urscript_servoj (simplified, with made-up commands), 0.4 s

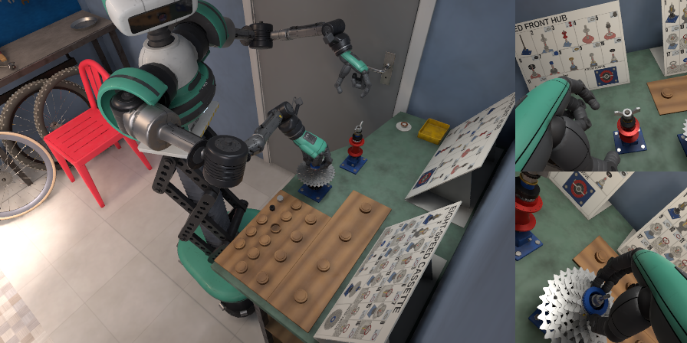R joints 85 24 -108 108 40 -79 106, 446 -3 145, 2 1 -100, 99 -16 2, 33, tips 9 23 124, 24 70 125, 7 71 125, -10 42 59, -22 41 54. L joints 38 52 -27 101 73 -67 23, 525 213 272, -8 -42 -90, -98 19 -1, 40, tips 15 -9 117, 15 -85 118, 6 -43 75, -9 -40 66, -21 -39 60. Torso joints 402. Base. Camera 567 -792 995, -26 62 -74, 95 28 -10
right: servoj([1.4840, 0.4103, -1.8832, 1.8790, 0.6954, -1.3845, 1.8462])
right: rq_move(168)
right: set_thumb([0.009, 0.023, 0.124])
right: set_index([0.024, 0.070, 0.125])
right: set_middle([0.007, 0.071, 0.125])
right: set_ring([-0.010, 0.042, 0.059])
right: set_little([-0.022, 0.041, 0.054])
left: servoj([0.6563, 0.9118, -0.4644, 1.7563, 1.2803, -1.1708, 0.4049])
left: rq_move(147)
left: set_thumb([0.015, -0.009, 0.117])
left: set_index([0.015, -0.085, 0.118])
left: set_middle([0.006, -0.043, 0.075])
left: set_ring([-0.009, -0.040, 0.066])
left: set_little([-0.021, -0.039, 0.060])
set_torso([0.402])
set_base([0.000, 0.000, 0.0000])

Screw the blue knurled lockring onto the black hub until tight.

right: servoj([1.3460, 0.1213, -1.7148, 1.4754, 0.9226, -1.8937, 2.4286])
right: rq_move(215)
right: set_thumb([0.015, 0.039, 0.121])
right: set_index([0.023, 0.064, 0.124])
right: set_middle([0.006, 0.066, 0.124])
right: set_ring([-0.010, 0.043, 0.057])
right: set_little([-0.021, 0.041, 0.053])
left: servoj([0.6613, 0.9082, -0.4663, 1.7512, 1.2800, -1.1735, 0.4038])
left: rq_move(148)
left: set_thumb([0.016, -0.009, 0.117])
left: set_index([0.015, -0.084, 0.118])
left: set_ring([-0.009, -0.040, 0.065])
set_torso([0.401])
set_base([0.000, 0.000, 0.0002])
